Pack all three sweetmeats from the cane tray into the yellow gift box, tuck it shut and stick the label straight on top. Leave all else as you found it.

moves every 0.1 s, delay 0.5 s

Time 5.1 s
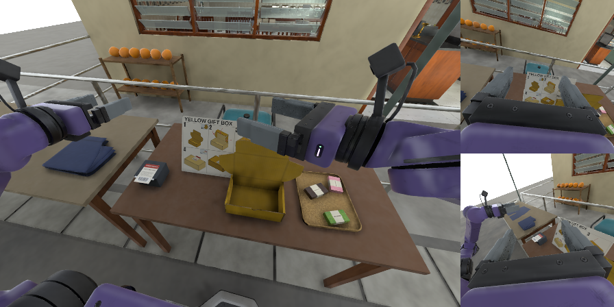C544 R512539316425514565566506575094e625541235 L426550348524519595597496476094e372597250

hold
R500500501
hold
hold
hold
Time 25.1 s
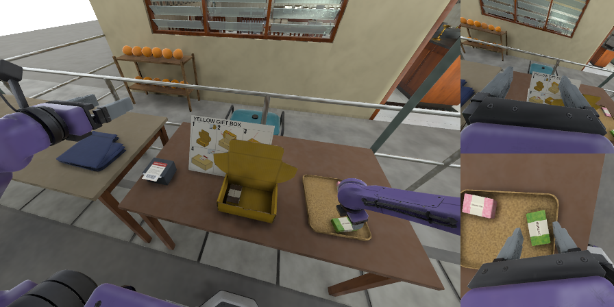C544 R621663323545589504507500400062e621560263 L427550349524519595597496476094e372596251

R503508500
R501505500
R500502500
hold
hold
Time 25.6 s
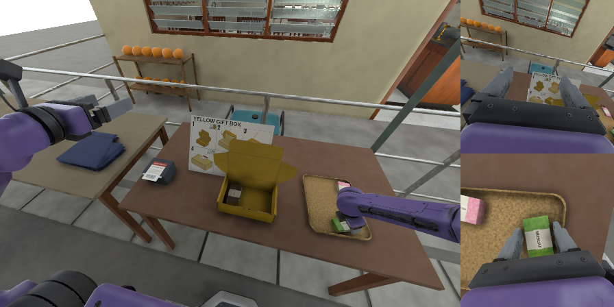C544 R626676324545589504509500400062e620567265 L427550349524519595597496476094e372596251

R500500500500500500486
hold
hold
hold
hold
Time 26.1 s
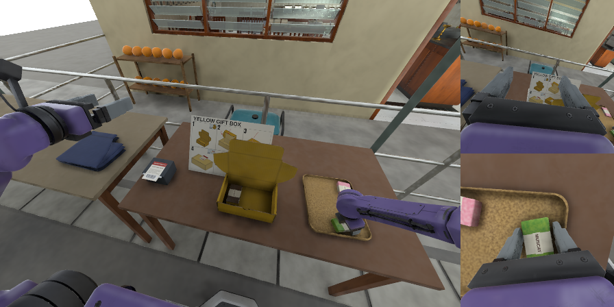C544 R627677324545589504509500400062e620568266 L427550349524519595597496476094e372596251

hold
R499492500
R497483500
R490472501500497500500
R480467502499493500500
R466469504499487500500e499482496
R454474507499481499500e496485501
R446479509499478499500e492486506
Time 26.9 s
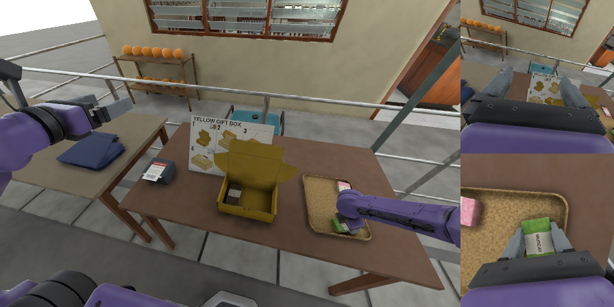C544 R627676324545589504509500400052e620567265 L427550349524519595597496476094e372596251

R442481510499476499500e489487510
R441482511499476500500e486488513
R441484511499475500500e484489515
R441485513499476500500e482491517
R441487514499476499500e481493518
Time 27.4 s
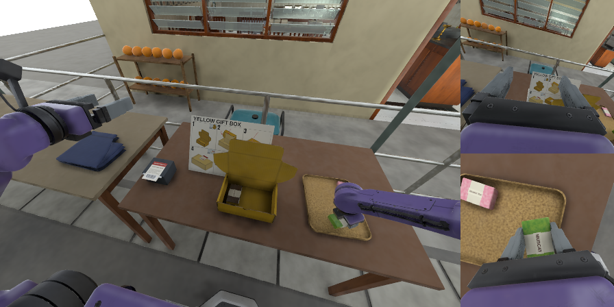C544 R614664325544589511525499403052e619559264 L427550349524519595597496476094e372596251

R440488516499476499500e480496519
R439490517500475500500
R439492519500475500500
R439494520499475500500e473502522
R440496522499476500500e472506522
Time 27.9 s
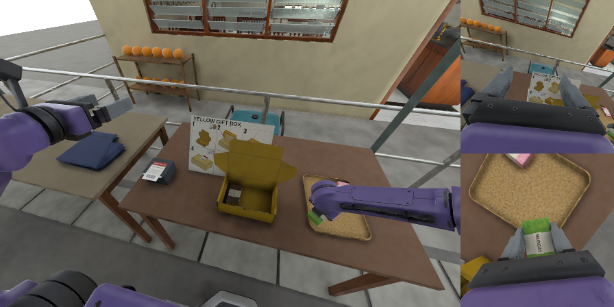C544 R589657331539589525558498419052e612555271 L427550349524519595597496476094e372596251

R440498524499476500500e472508521
R441499525500476500500e472510520
R444499524500477500500e473511518
R457500517500483500500
R473500511500489500500
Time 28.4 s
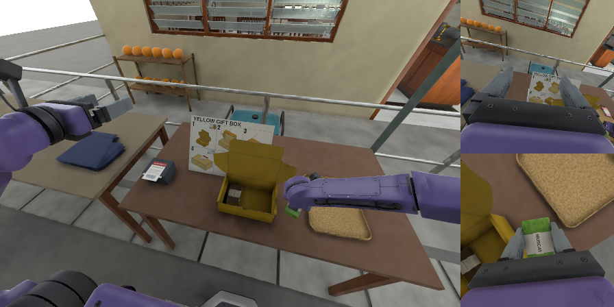C544 R563653338529589536583495445052e601555280 L427550349524519595597496476094e372596251

R488500505
hold
hold
hold
hold
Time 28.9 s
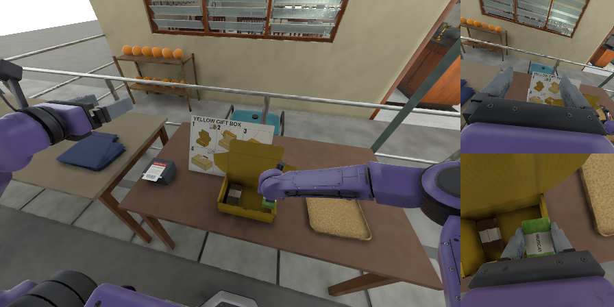C544 R540653348517589542596494474052e590559287 L427550349524519595597496476094e372596250

R501508503
R501518506
R502533510e494524507
R503543512e493533508
R504547512
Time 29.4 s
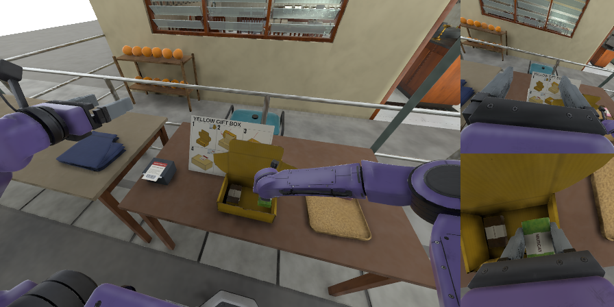C544 R538653349516589543597494476052e590559288 L427550349524519595597496476094e372596250

R503545510
R501535506
R500525502
R500514500
hold
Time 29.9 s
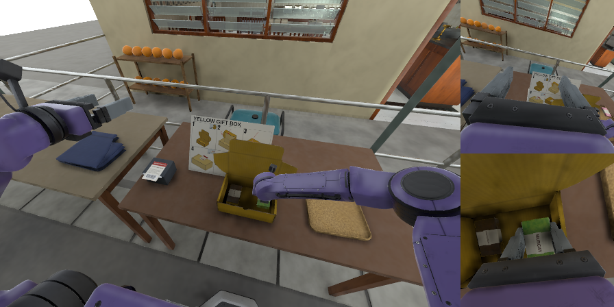C544 R539667353516589542597494476052e587569290 L427550349524519595597496476094e372596250

hold
hold
R500500500500500500510
R500500500500500500504
R500499500
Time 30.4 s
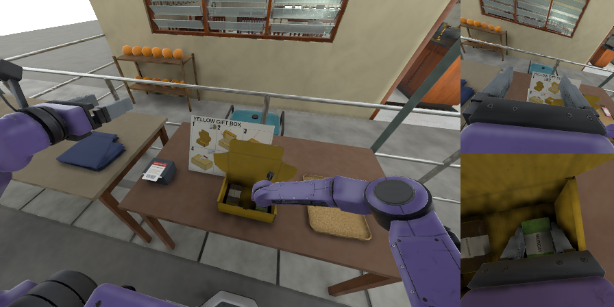C544 R539678354516589543597494476052e583576292 L427550349524519595597496476094e372596250

R500493500
R499484499
R496470498500500501500e510483496
R493459495500500502500
R491449491501500503500
R494447486502500504500
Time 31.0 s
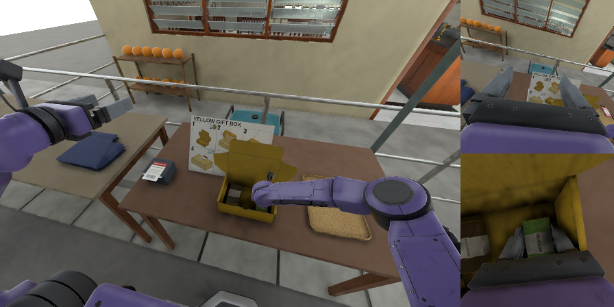C544 R539677354516589543597494476056e583575292 L427550349524519595597496476094e372596251

R513459486501501503500e527470483
R536476487501501502500e538483478
R556492490e544493474
R567500491500501501506e547497469
R570504492500501500500e545501467
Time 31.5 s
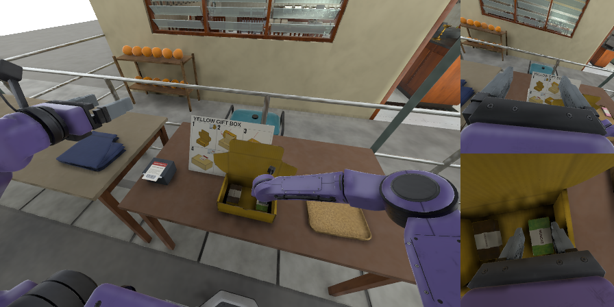C544 R537662352513589544597497476056e588564289 L427550349524519595597496476094e372596250

R570504494e542502465
R570504496501502499500e538505465
R571504498e534506465
R571504501e529507467
R570505504501501500500e524508470
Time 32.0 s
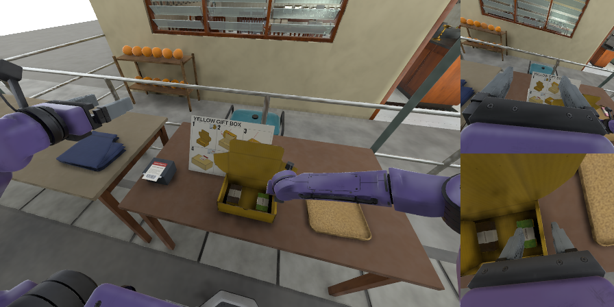C544 R555654348511589545597500475062e606559278 L427550349524519595597496476094e372596250

R570505507501502500500e519507474
R570505510e515509479
R570505512501502499500e511509484
R570505512501502499500e508510489
R570505513502502499500e505510494
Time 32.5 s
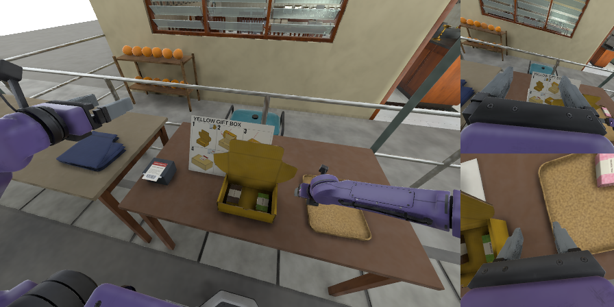C544 R586656347512588545596500474062e620562263 L427550349524519595597496476094e372596251

R569505512e504512496
R562504511501502500500e502513499
R551503509501502500500
R532501506
R515500503
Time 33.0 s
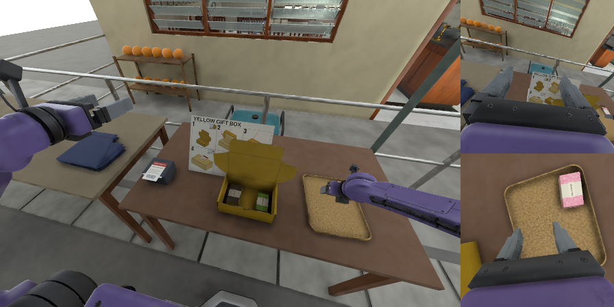C544 R616658351514588546596500471062e625566257 L427550349524519595597496476094e372596251

hold
R501500500
hold
hold
hold
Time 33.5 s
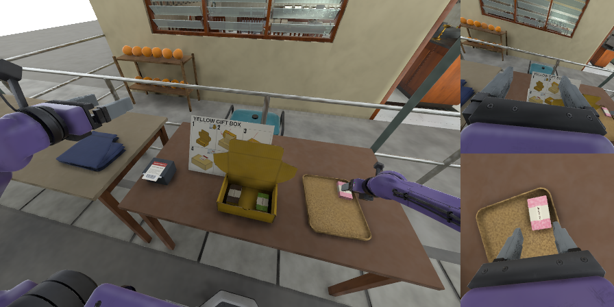C544 R638660355515587547595501469062e625570257 L427550349524519595597496476094e372596251

R501508503
R502516506
R503526510
R504531512
R503528511
R503522508
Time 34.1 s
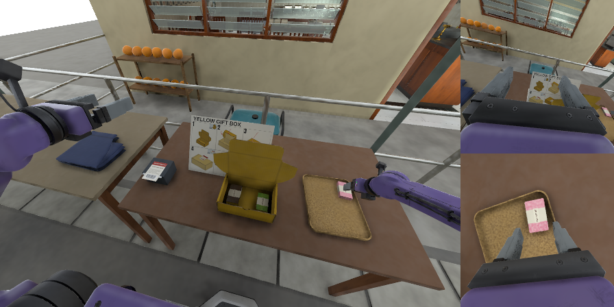C544 R638660355515587547595500469062e625570257 L427550349524519595597496476094e372596251

R502516506
R501513505
R501512505
R501510505
R502508503
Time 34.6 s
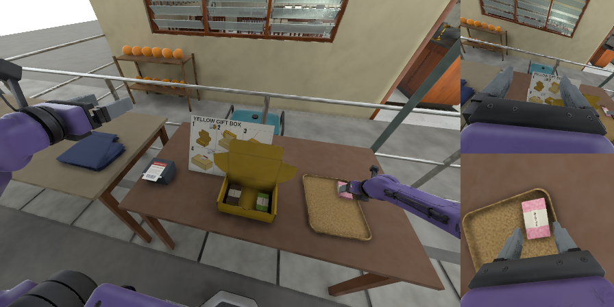C544 R639671359515587547595500469062e621578264 L427550349524519595597496476094e372596250

hold
hold
R500500500
R500501500500500499489
hold
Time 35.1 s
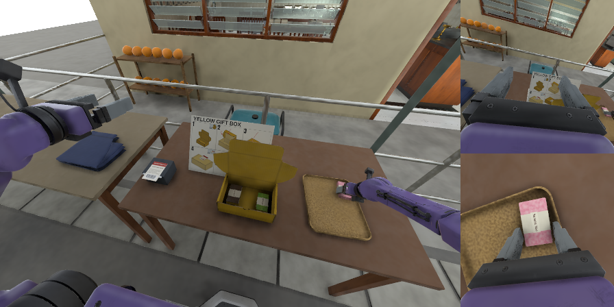C544 R640676362515587547595500469062e619582267 L427550349524519595597496476094e372596251

hold
hold
hold
hold
R499492500
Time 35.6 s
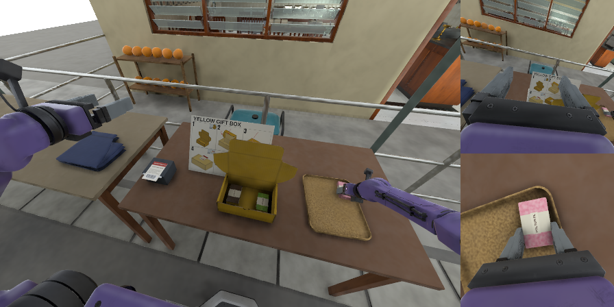C544 R641677362516587547595500469055e618583268 L427550349524519595597496476094e372596251

R498484498
R490474495e510478489
R480471490e512474485
R462475485500499501500
R448483482
R437490479
R433492479500499500500e501481495
R431491480500498500500e499486498
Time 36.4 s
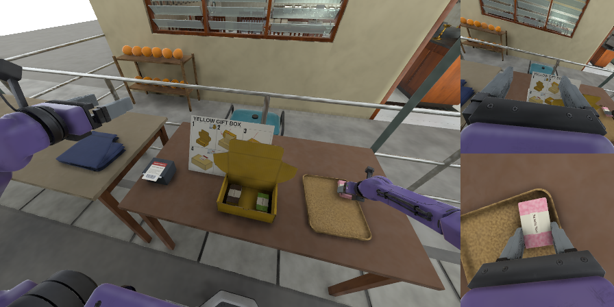C544 R639672361516587547595499469055e621576264 L427550349524519595597496476094e372596250

R431490481e497490502
R431488482e495490505
R431487483500499500500e491491511
R431485486500498500500e487491516
R431485487e483489520
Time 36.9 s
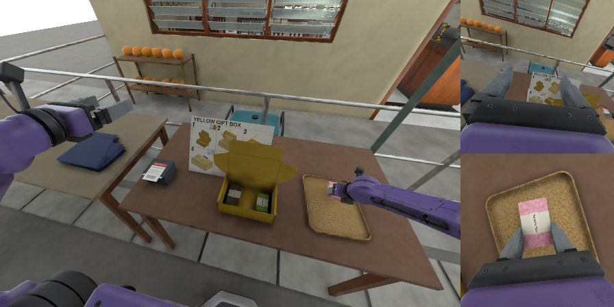C544 R616666353515587547595500470055e623567261 L427550349524519595597496476094e372597250

R432484488e479489523
R432484489500499500500e474489526
R432485493500498500500e470490528
R432487497e466493530
R433490503
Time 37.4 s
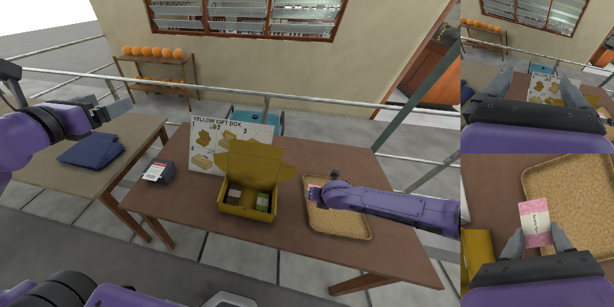C544 R586660346514587548596500472055e618562266 L427550349524519595597496476094e372596251

R434493508500498501500
R434496514e451502531
R435499518e449508529
R439501522500499500500e450511525
R446501522e454513520
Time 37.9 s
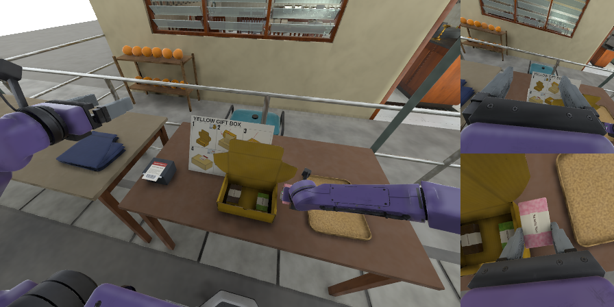C544 R557654343513587548597500474055e605559278 L427550349524519595597496476094e372596251

R463501516
R480501509501499501500
R493499504
hold
hold
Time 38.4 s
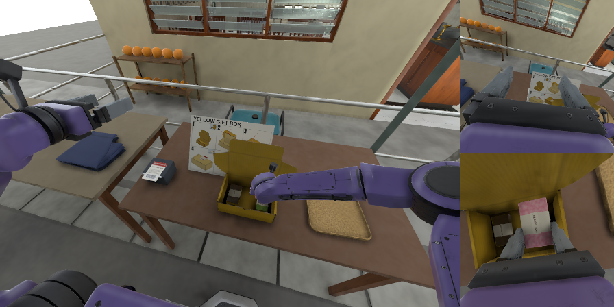C544 R529653349512587548597500476055e584561290 L427550349524519595597496476094e372596251

hold
hold
R500509500
R500520499
R500534499
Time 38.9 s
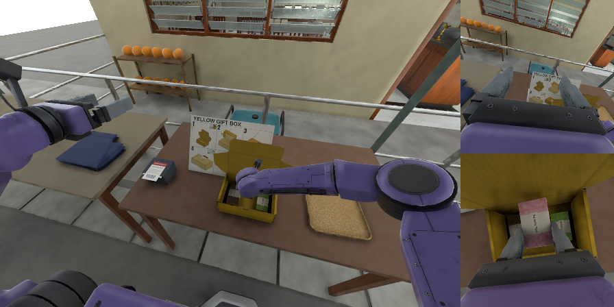C544 R522653353511587548597501477055e579563292 L427549349524519595597496476094e372596251

R500542500e491526505
R500543500e492528504
R500538500e493526503
R500531499e492521502
R500524499e495519501 L500500499500500500460
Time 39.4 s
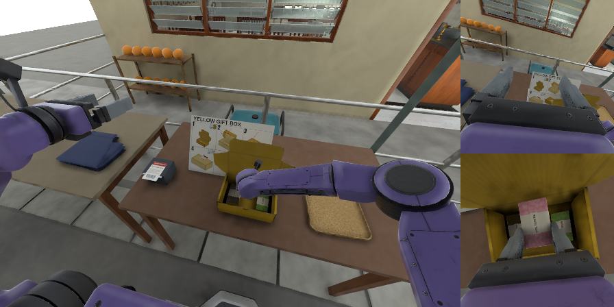C544 R522657353511587548597500476055e578566293 L427549349524519595597496476094e372596251

R500517499e495513501 L500500499500500500460
R500511500e498509500 L500500500500500500460
R500508500501500499500 L501500500500500500476
hold
hold
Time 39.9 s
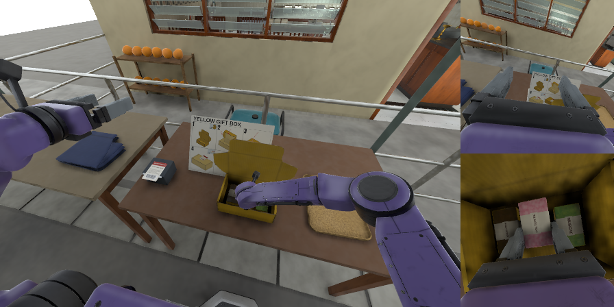C544 R522674353511587548597500476055e574576294 L427550349524519595597496476091e372596250

hold
hold
L500500502
L500501503
L500501504
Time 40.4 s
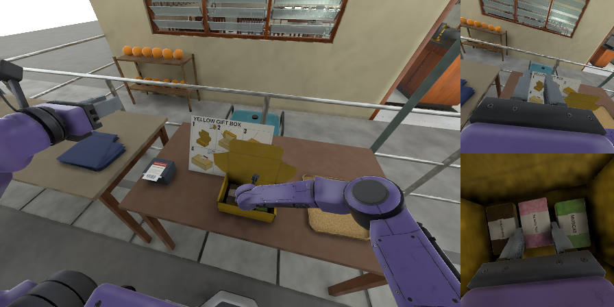C544 R521676353510588547597501477055e574578295 L427550349524519595597496476030e372596251

hold
hold
hold
R502506502503501499510 L505507505499504501500
R501505502503501499504 L511514509498508503500
R501499502 L518525514497514505500
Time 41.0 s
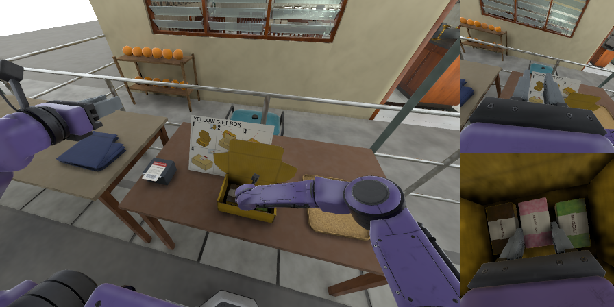C544 R521676353510588547597501477055e574578295 L427550349524519595597496476030e372596251

R501490502502500498500 L524534518496518507500
R501474503 L528539520496521508500
R501457502e510471497 L529540519496522509500
R503445499501500502500e519466494 L529539517496523509500
R505439495499499505500e529463489 L529539516495523509500
R508438487497497511500e541462482 L529540517495523508500
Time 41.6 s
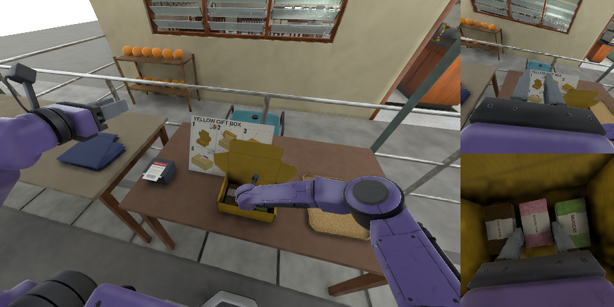C544 R521676353510588547597501477059e574577294 L431555352533522592594499466030e372596251

R511439479495495515500e553467474 L529541518495523508500
R514442470494494519500e564474464 L528541518496523508500
R517445465494494522471e568484456 L528540517496522509500
R520449461494494523500e568494449 L527539516496522509500
R523452458493493523500 L527539516495522509500
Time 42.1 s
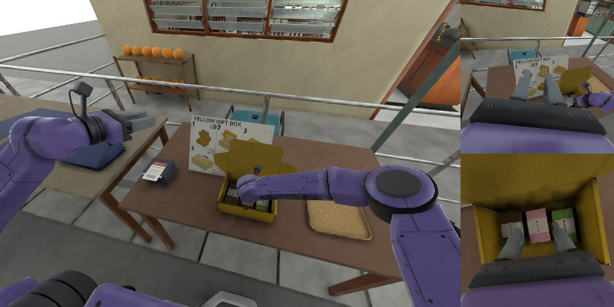C544 R523656352508587548597503477059e584563291 L443572360557534575578507437030e371590257

R526457456493493523500 L526540517495523509500
R528461456493493523500 L526541517495522509500
R525470464493493524500 L525540517496522509500
R520478474493493524500 L525539517496522508500
R514486485493493523500 L525539517496522508500
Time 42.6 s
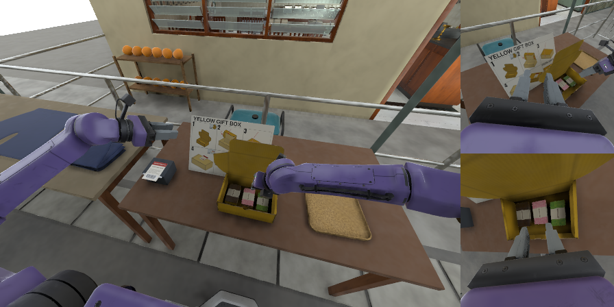C544 R529633339479589540594530484030e611556272 L455590367574546550551510415030e372576271

R511489493494493522500 L525540517496522508500
R507493497495495517500 L524540517496523508500
R505495498497497512500 L523540517496522508500
L522537515496521508500
R501498499 L520532513496518507500
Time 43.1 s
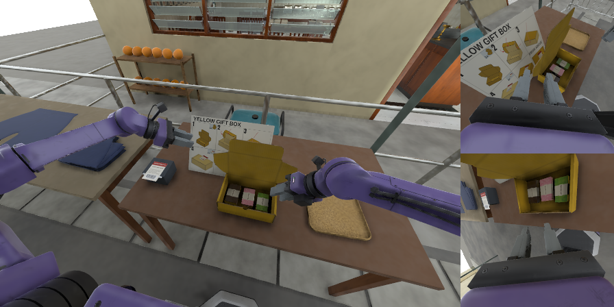C544 R539619324446579528580558489030e629564248 L466607375578559520519508402030e385561294

L514522509498513505500
L508513505499507503500
hold
hold
hold
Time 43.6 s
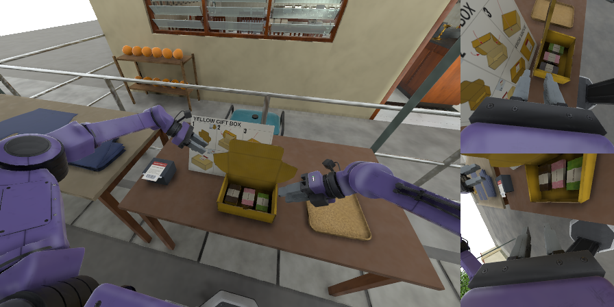C544 R542616322430568521568573489030e631569244 L476624382572568490485501401030e409564313

hold
L500500501
hold
R500500500
R499499500500500501500
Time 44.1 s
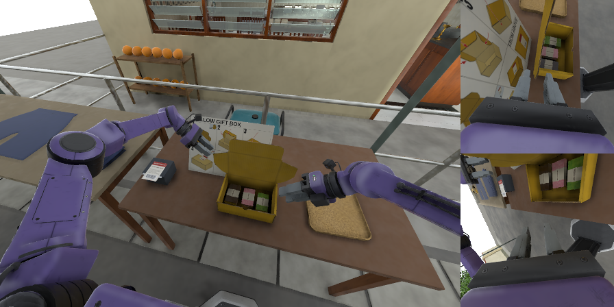C544 R542616322430568521568573489030e631569244 L479628384569571482476499403030e415566317

R498497503499502503500
R495491508497505507500
R492484514494510513500
R489475522491515520500
R490467531488521526500
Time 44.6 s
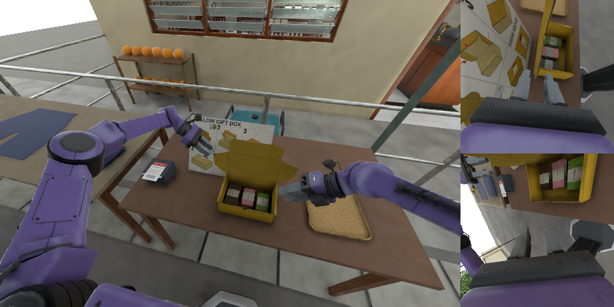C544 R542616322430568521568573489030e631569244 L479628384569571483476499403030e415566317

R493459542485526532500
R501454553482531537500e497502509
R512451564478536543500e497501509
R526451574475541547500e496502511
R543457581471546550500e495502512
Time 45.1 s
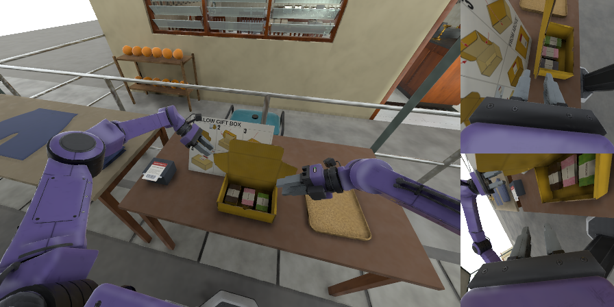C544 R539608329421555527548583472030e630570246 L479628384569571483476499403030e415566317

R560468584467549552500e495503512
R576484582464551555500
R587503574461552557500
R593524561457553558500e493505515
R590544544454552558500e493506514
